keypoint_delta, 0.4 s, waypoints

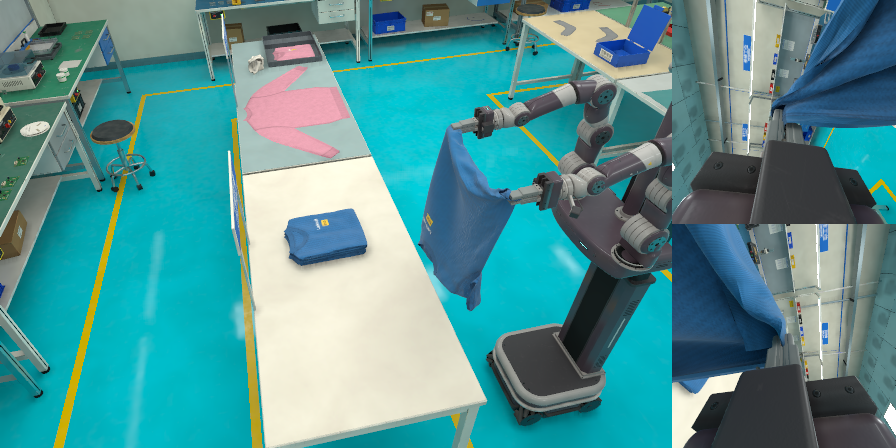R 364 821 1402, -98 8 -19, -8 -100 -1, 4. L 445 812 1010, -98 6 -19, 6 100 2, 7. Base. Camera 1536, -3 66 75, 100 4 0

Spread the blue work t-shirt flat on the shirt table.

R501500500500494501500503501 L501500500500494500500503500 B500500500
